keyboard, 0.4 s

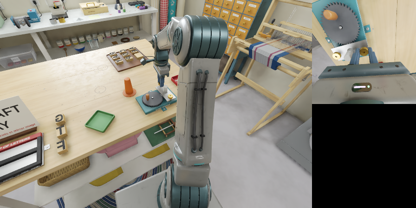R 24 498 629, 1 100 0, -32 0 95, 26. Base. Head -23 47. Camera 568, 0 73 68, 100 0 0

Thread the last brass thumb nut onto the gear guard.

> d1 f4 w1 x25
